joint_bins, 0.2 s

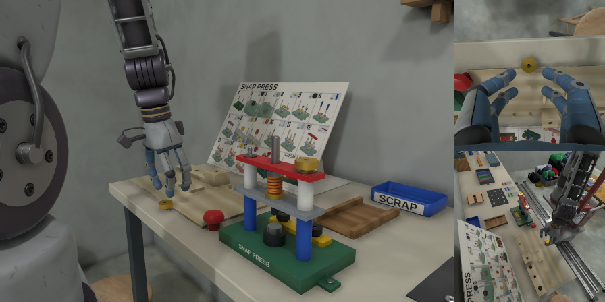R joints -47 23 126 -14 26 -31, 626 313 874, 14 0 -99, 1 100 0, 42, tips 18 -29 147, 18 29 147, -18 29 147, -18 -29 147. Torso joints 374. Camera 325 -316 1104, 57 79 -22, 81 -59 -2

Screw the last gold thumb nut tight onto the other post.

128 133 129 125 122 131 85 128 128 128 128 128 128 128 128 128 128 128 128 128
